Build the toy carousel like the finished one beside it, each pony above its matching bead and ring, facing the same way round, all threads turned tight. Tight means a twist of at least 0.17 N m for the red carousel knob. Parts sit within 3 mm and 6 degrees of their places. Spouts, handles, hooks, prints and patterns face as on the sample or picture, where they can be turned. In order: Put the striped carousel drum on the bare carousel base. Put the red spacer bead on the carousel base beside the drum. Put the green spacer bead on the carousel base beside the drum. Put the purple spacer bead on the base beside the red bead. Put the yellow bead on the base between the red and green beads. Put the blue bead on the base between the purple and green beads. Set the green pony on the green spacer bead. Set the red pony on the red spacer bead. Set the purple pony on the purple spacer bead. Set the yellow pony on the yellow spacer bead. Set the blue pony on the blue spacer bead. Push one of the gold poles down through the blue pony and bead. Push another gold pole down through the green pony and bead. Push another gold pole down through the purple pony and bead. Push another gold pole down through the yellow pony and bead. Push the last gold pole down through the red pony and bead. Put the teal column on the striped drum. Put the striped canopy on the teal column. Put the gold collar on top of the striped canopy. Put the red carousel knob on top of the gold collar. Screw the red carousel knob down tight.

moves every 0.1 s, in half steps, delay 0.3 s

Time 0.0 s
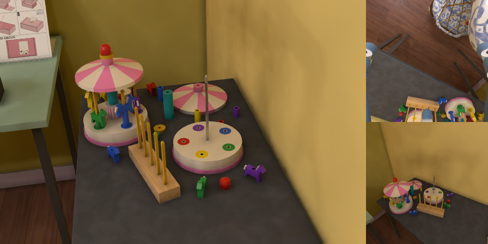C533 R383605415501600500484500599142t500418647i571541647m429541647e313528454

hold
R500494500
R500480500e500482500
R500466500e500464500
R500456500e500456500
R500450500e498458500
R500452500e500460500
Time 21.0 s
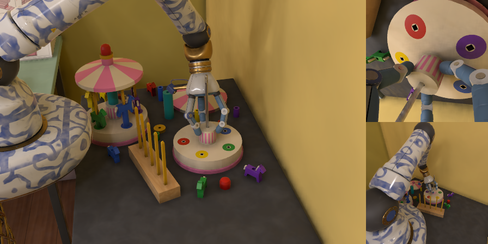C533 R509670504508588454578523558043t500471647i525514647m474515647e468557488

Rt500499500i501500500m499500500
Rt500499500i501501500m499501500
Rt500498500i502501500m498501500
Rt500497500i502502500m498501500
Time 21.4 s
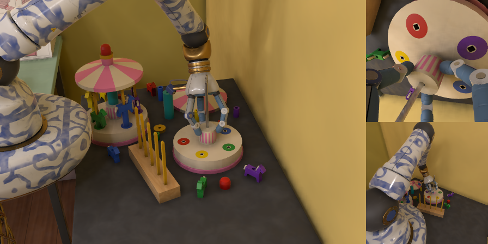C533 R509670504509588454577523559045t500470647i526514647m473516647e468557488

Rt500494500i505504500m495503500
Rt500494500i505503500
hold
hold
hold
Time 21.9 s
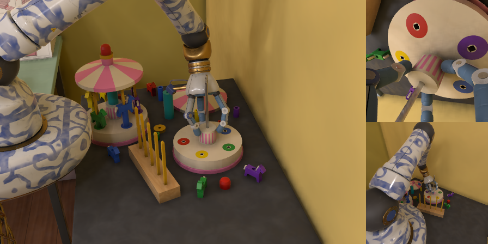C533 R509670504509588453578523559053t500465647i529517647m470518647e468557488

hold
R500484500
R500464500
R498446500
R500432498e483460479
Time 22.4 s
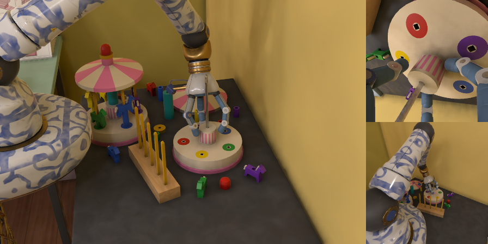C533 R509670504509588453577523559059t500462647i532518647m468519647e468556488

R502420498
R500416500t500504500i497499500m503498500
R500414502t500510500i492496500m508495500
R499416504502502500500t500507499i494497499m506497499
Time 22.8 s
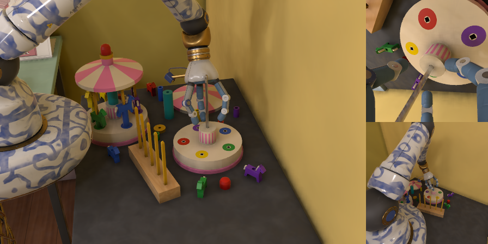C533 R509659504509588454577523559059t500462647i532518647m468519647e465550485

R498426514506506499500t500505498i494497498m506497498
R498440528511512498500t500503500i498499500m502499500
R497470542517518497500t500504500i496498500m504498500
R498504552523522496500m503498501
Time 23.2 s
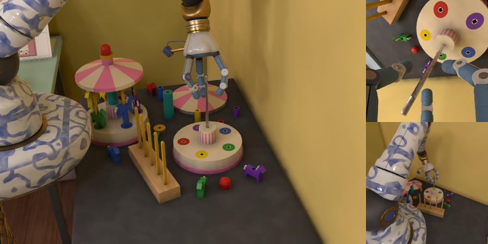C533 R509638505509589455578522559045t500470647i526515647m473515647e457539481

R503546555525522496500t500501500i499500500m500499500e522524504
R508574552523524496500t500503499i496498499m504497499e534540505
R515592547523524498500t500501500i499499500m502499500
R521596544525522498500t500502499i498498499m504498499
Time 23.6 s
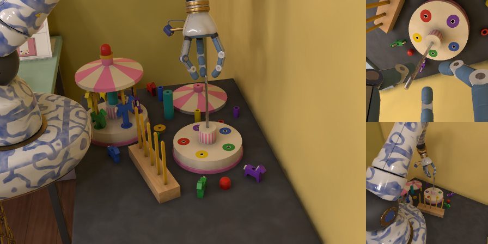C533 R508633514506594465585513551038t500474646i523514646m477514646e456538481

R528596541525522498500t500502499i497498499m503498499
R532596538524524500500t500501500i499499500m501499500
R535594534522522502500t500502500i497499499m503499499
R534586528518518501500t500501500
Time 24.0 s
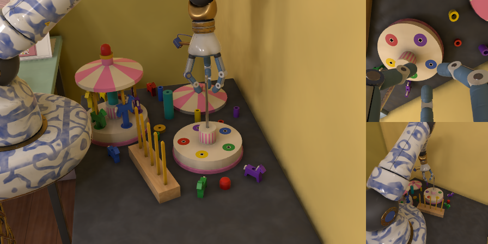C533 R512654526503599483594503534032t500476646i521512646m480512646e467552485

R525568518514512498500t500499501i502501501m498501501
R516548511511508498500t500498501
R509526506506506499500
hold
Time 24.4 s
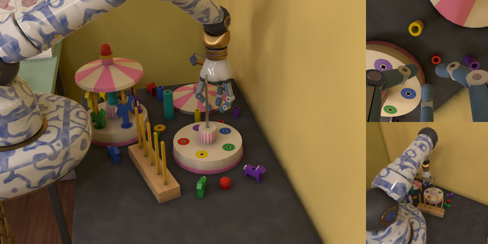C533 R519674534500600497598501520027t500477646i518511645m482511645e474567486

hold
hold
hold
R500502498
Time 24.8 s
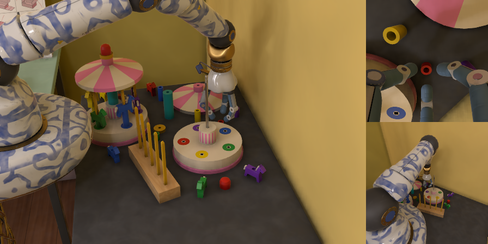C533 R521678535500600501599500516032t500476646i521512646m479512647e475570486

R500506498
R500508500
R500510500500498500500
R498514498
R498518498t500503500i498499500m503499500
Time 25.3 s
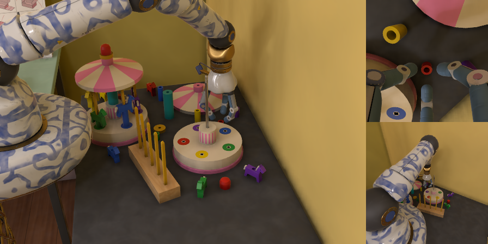C533 R521679535500600501599499516033t500476646i521512646m479512647e475570486

R500516500t500505500i496498500m504498500
R500512500m505498500
Rt500505500i496498500m504497500
Rt500505500i496498500m504497500
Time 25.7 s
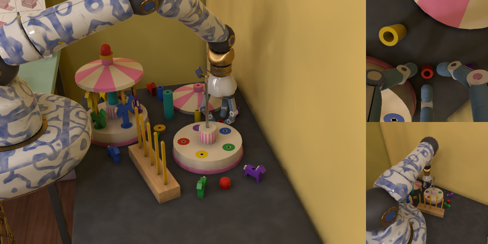C533 R521682535501600501599499517032t500476647i521512646m479512647e475572487

R500500500t500505500i496498500m504497500
Rt500505500i496498500m505497500
Rt500505500i496498500m505498500
Rt500501500i500499500m501500500
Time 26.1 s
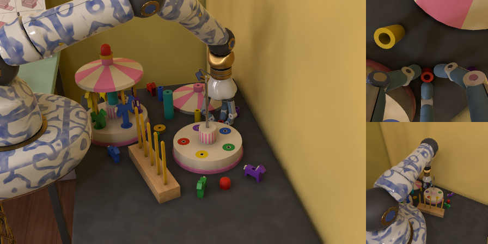C533 R521684535500600501599499517019t500483647i516509646m485508647e476573487

R498498500t500503498i496497497m505497497
R494486499e499490492
R488472498t500505498i494497497m506496497e496476489
R472458496m505497498e487454490
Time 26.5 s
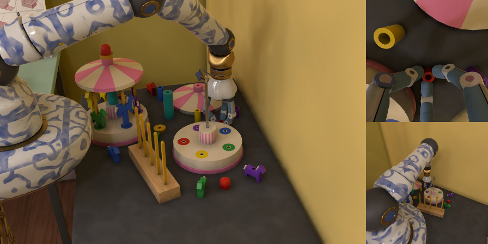C533 R521684535501600501599499517015t500486647i515509647m487508648e475573487

R454450495500502500500i495498499e480438489
R435452488m506497498e472430483
R425462478500504502500
R425472464
